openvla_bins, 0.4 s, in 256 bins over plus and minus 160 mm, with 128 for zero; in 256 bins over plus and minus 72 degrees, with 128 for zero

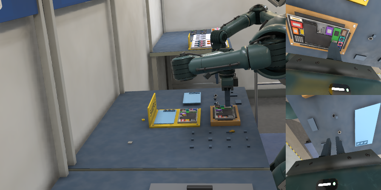R 363 -66 1852, 9 96 28, -98 4 18, 16. L 362 36 1685, 9 96 28, 16 -29 94, 0. Base. Camera 592, -9 -95 -29

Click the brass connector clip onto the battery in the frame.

128 128 128 128 128 128 38 122 131 77 126 120 112 58 128 128 128
